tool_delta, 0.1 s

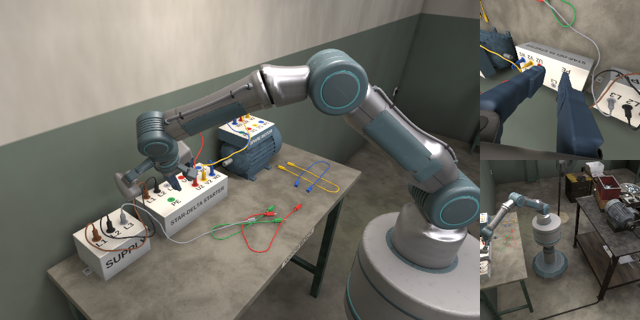R -151 528 738, 6 87 50, -70 39 -59, 27. Base. Camera 731, 2 52 86, 100 -4 0

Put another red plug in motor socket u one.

R527447516512503475500 B500500500
